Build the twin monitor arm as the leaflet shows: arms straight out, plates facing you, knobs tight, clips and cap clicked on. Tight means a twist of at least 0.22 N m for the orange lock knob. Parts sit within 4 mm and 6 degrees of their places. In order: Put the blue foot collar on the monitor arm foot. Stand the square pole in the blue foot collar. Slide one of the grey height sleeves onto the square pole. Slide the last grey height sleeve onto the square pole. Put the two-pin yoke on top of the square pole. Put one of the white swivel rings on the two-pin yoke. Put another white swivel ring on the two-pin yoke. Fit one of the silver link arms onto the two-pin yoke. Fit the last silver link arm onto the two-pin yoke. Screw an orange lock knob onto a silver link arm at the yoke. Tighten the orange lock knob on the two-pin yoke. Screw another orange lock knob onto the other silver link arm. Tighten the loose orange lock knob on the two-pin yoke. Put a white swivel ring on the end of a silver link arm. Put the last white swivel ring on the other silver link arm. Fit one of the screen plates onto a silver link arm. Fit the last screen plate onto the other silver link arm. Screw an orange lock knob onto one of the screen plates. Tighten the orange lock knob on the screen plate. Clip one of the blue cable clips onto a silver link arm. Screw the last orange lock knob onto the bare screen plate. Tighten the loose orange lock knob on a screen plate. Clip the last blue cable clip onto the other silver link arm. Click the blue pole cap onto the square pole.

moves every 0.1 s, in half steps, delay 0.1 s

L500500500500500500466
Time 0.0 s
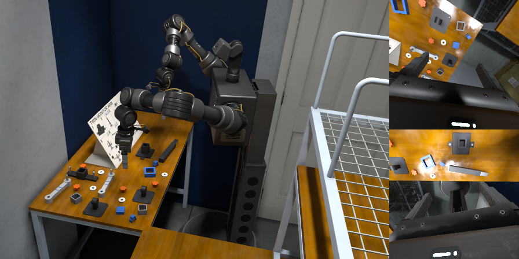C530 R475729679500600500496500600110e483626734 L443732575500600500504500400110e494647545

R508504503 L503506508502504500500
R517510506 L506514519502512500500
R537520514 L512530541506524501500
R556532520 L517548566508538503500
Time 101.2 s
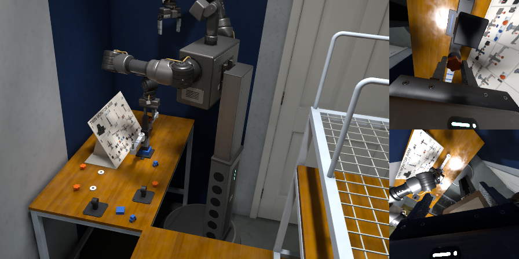C530 R476636739500600500577500564110e530567780 L453756710500600500402500520032e411659677

L502508500502544500500
L502502502500584500500
L502502500500610500500
L500500500500616500500e507484511
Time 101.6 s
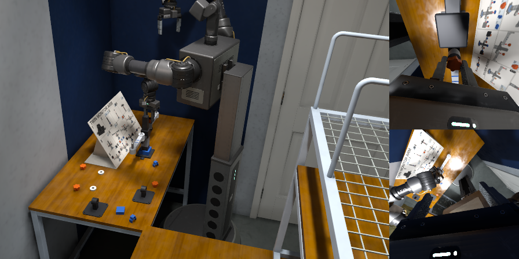C530 R476636739500600500577500564110e530567780 L453757710500600500415500553032e411660677

L500500500500618500500
L500500500500616500500
L500500500500616500500
L500500500500618500500e505484509
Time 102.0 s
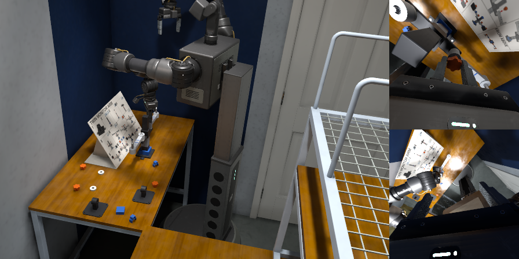C530 R476636739500600500577500564110e530567781 L453757710500600500477500597032e412657678

L500500500500618500500
L500500500500618500500
L500500498502618500500
L500500498502618502500e505484511
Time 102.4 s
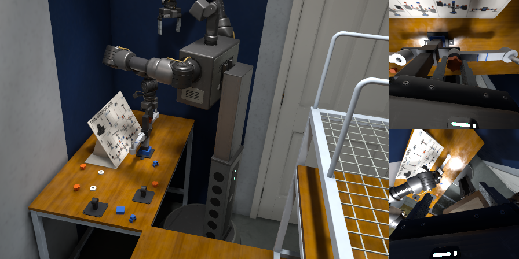C530 R476636739500600500577500564110e530567780 L453757710500600500553500585032e413655679

L500500498500618502500
L500502500500618502500
L500502500500616500500
L500500498500616500500e507484511
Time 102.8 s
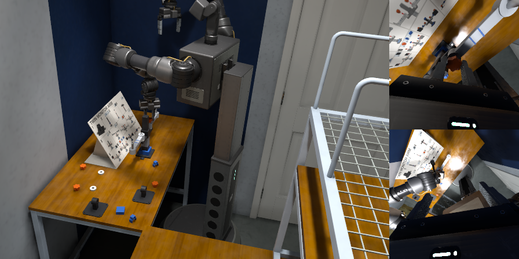C530 R476636739500600500577500564110e530567781 L453757710500600500597500523032e414652681

Re502502496 L500500498500618500500
L500500498500618500500
L498500498500618500500
L498500498500618500500
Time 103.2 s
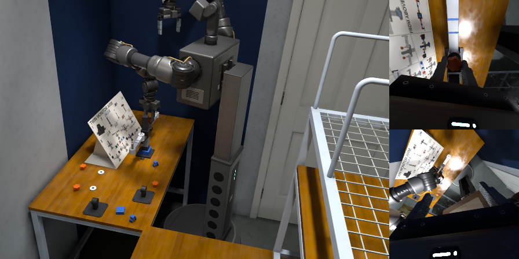C530 R476636739500600500577500564110e530567780 L453757710500600500585500447032e415649683

L498500500500618500500e509484511
L498500500500618500500e500498500
L498500500500618500500
L500500500500618500500
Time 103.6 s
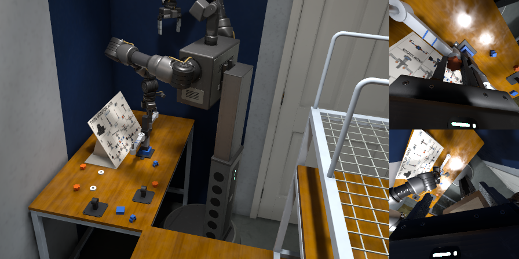C530 R476636739500600500577500564110e531567780 L453757710500600500532500405032e416647684

L500500500500618500500
L500500500500610500500
L500500500500574500500
hold
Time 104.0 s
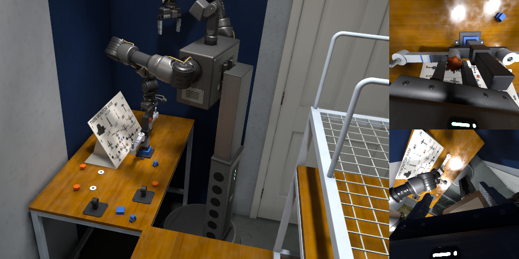C530 R476636739500600500577500564110e530567780 L453757710500600500451500413032e416646684

hold
hold
L500500500500500500512
hold
hold
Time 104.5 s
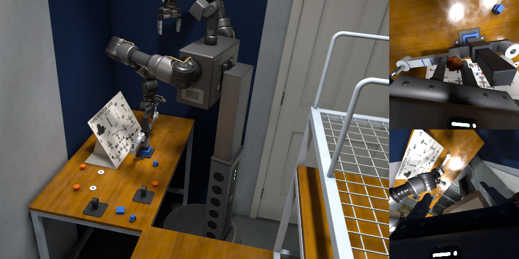C530 R476636739500600500577500564110e530567780 L453757710500600500445500417032e416646685

hold
L500500500500494500500
L500500500500458500500
L500500500500418500500
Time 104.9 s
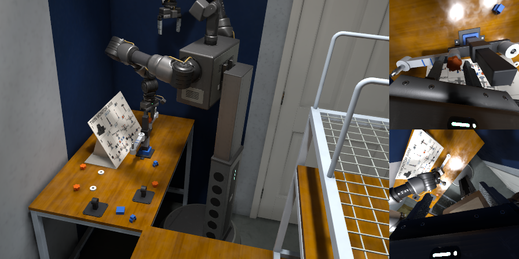C530 R476636739500600500577500564110e530567780 L453757710500600500446500416044e416646685

L500500500500392500500
L500500500500384500500
L500500500500384500500e495510493
Re500500500 L502500500502384500500
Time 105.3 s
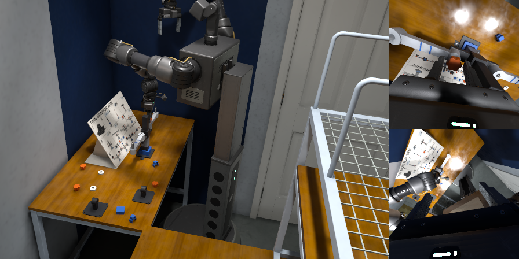C530 R476636739500600500577500564110e530567780 L453757710500600500505500400044e415649683

L500500500502384500500
L500500498500384500500
L500498500500386500500
Re500500502 L502500500500384500500e496512496
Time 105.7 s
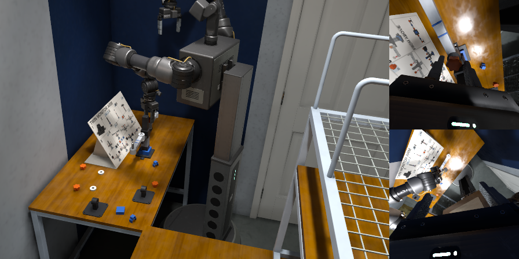C530 R476636739500600500577500564110e531567780 L453757710500600500574500432044e413651681

L500500500500384500500
L500500500500384500500
L500500500500384500500
L500500500500384500500e497514494
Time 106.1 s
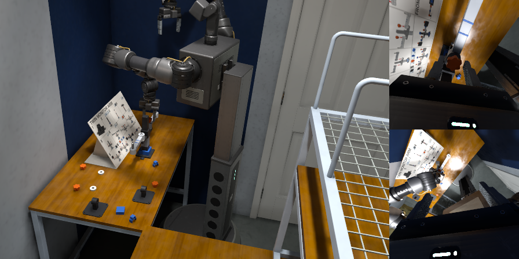C530 R476636739500600500577500564110e530567780 L453757710500600500600500493044e413654680

L500500498500386500500
L500500500500384500500
L502500500502384500500e498510496
L500500500500382500500
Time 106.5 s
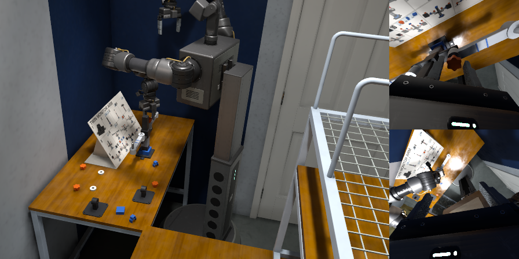C530 R476636739500600500577500564110e530567781 L453757710500600500570500571044e412657678

L500500500500384500500
L500500500500384500500
L500500500500384500500
L500500500500384500500e498510496
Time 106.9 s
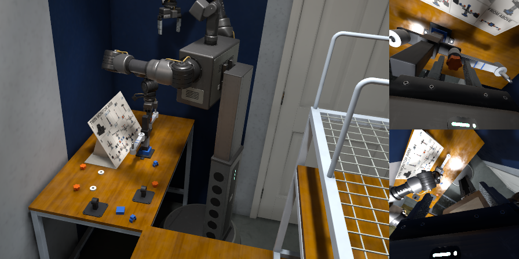C530 R476636739500600500577500564110e530567780 L453757710500600500499500600044e411660677

L500500500500384500500
L500500500500384500500
L500500500500384500500
L500500500500388500500e500508498
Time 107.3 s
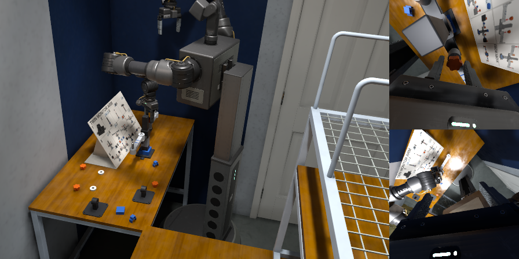C530 R476636739500600500577500564110e530567781 L453757710500600500430500571044e411662676

L500500500500404500500e501486506
L500500500500426500460e503478510
L500498500500458500460
L502498498500482500460
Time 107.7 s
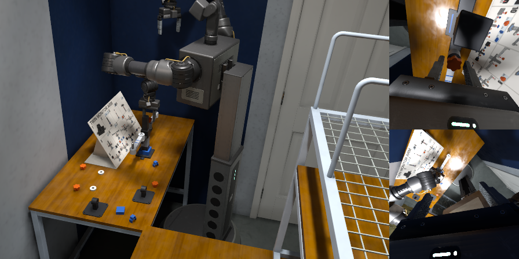C530 R476636739500600500577500564110e530567781 L453757710500600500401500514044e411661676

L502498500500496500466
L500500500500508500500
L500500500500544500500
L500498500500582500500
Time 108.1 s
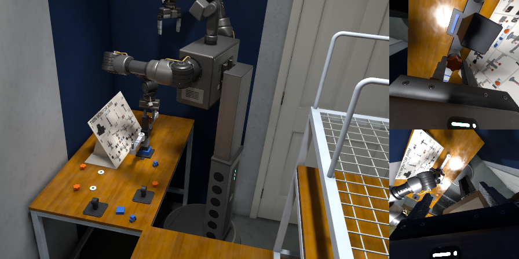C530 R475636739500600500577500564110e530567781 L453758710500600500400500508032e411661677

L500500500500606500500e501482506
L500500500500612500500
L500500500500614500500
L500500500500612500500
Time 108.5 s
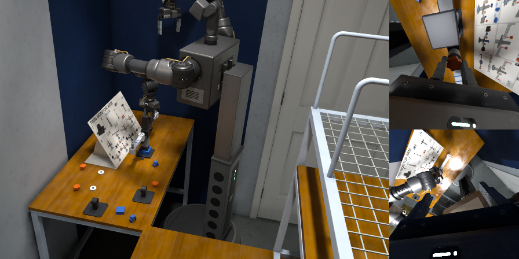C530 R476636739500600500577500564110e530567781 L453758710500600500423500564032e412658678

L500500500500612500500
L500500500500612500500e507486509
L500500500500612500500
L500500500500614500500
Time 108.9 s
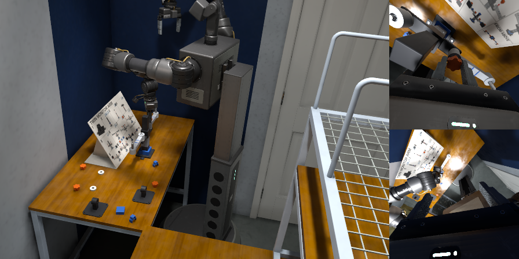C530 R476636739500600500577500564110e530567781 L453758710500600500487500599032e412656679

L500500500500614502500
L500500500500614500500e507482513
L500500500500612500500
L500500500500614500500
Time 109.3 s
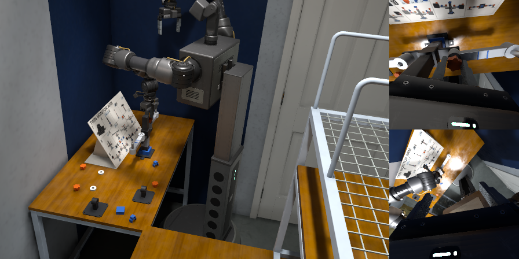C530 R476636739500600500577500564110e530567781 L453758710500600500559500581032e413654680

L500500498500614502500
L500500500500614500500
L500500500500612500500e507482511
L500500500500614500500
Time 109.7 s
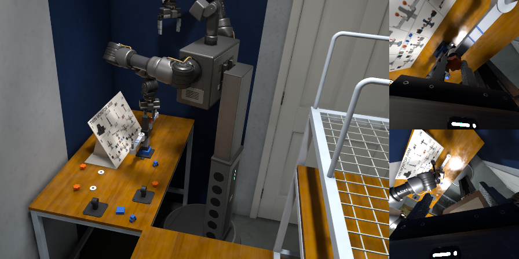C530 R476636739500600500577500564110e530567780 L453758710500600500598500518032e414651681

L500500500500614502500
L500500500500614502500
L500500500500614500500
L500500500500612500500e500498500
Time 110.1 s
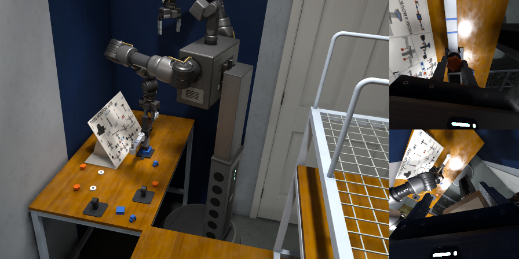C530 R476636739500600500577500564110e530567781 L453758710500600500584500445032e415648684

L500500500500614500500e496504496
L500500500500612500500
L500500500500612500500
L500500500500612500500
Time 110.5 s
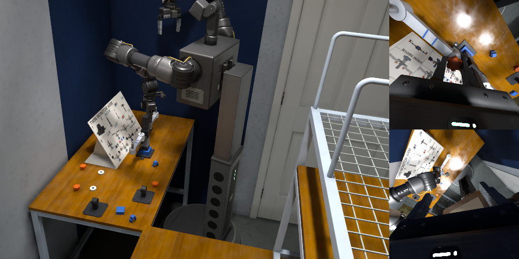C530 R476636739500600500577500564110e530567780 L453758710500600500523500403032e415648683

L500500500500614500500
L500500500500608500500
L500500500502572500500
hold
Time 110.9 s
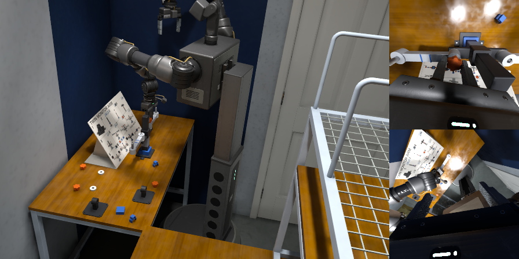C530 R476636739500600500577500564110e530567781 L453758710500600500460500409032e416646685

hold
L500500500500500500500
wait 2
L500500500500500500512
hold
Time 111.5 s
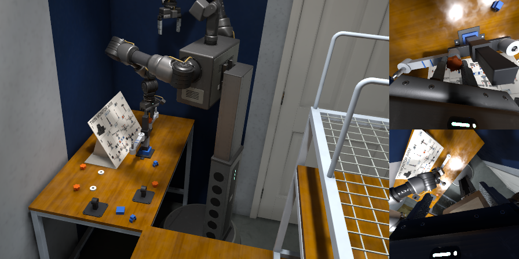C530 R476636739500600500577500564110e530567781 L453758710500600500440500420032e416646685

hold
hold
hold
hold
L500500500502478500500
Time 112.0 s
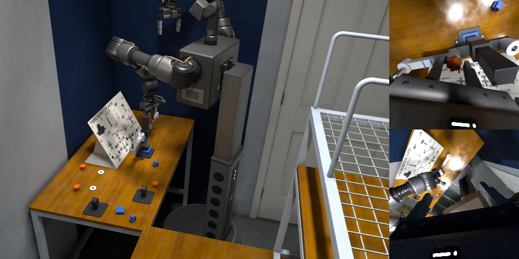C530 R476636739500600500577500564110e530567781 L453758710500600500440500420044e416646685

L500500500502436500500e498500498
L500500498500402500500
L500498500500386500500
L500500500500384500500
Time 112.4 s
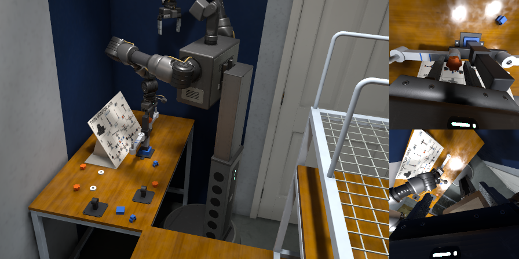C530 R476636739500600500577500564110e530567781 L453758710500600501463500407044e416646685

L500500502500384500500
L500500500500386500500
L502500500500384500500e495514491
L500500498500384500500
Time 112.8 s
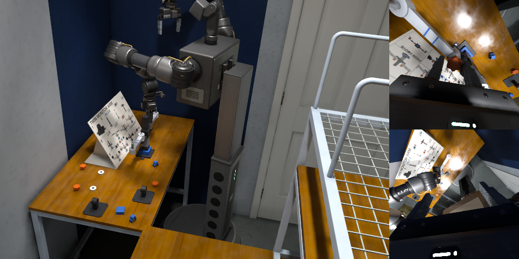C530 R476636739500600500577500564110e530567781 L453758710500600500547500411044e414650683

L500500500500384500500
L500498500502384500500e495512491
L500500500502386500500
L500500500500384500500
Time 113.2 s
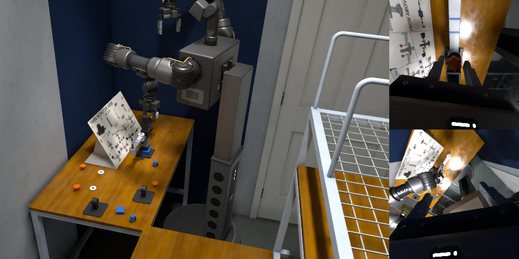C530 R476636739500600500577500564110e531567780 L453758710500600500592500460044e413653681

L500500500500384500500e496512496
L500500500500384500500
L502500500500386500500
L502500500500386500500
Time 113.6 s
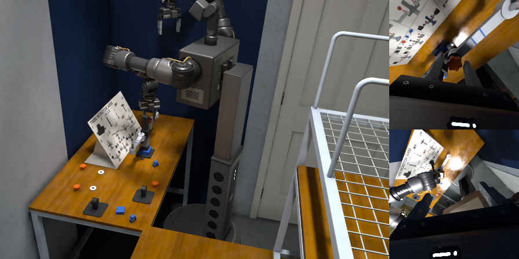C530 R476636739500600500577500564110e530567780 L453758710500600500589500545044e412655679

L500500500500386500500e495508493
L500500500500384500500
L500500500500384500500
L500500500500384500500
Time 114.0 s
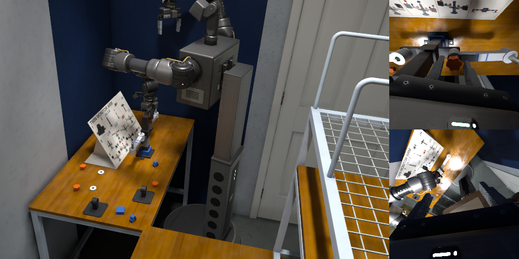C530 R476636739500600500577500564110e530567780 L453758710500600500533500594044e412658678

L498500500500384500500e495510491
L500500498500384500500
L500500500500384500500
L502500500500384500500
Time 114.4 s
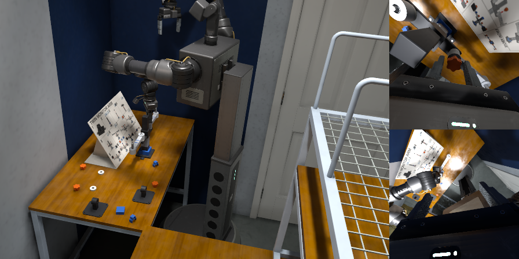C530 R476636739500600500577500564110e530567780 L453758710500600500458500591044e411660677

L500500500500384500500
L500500500500394500500e498508496
L500500500500414500500
L500500500500442500460
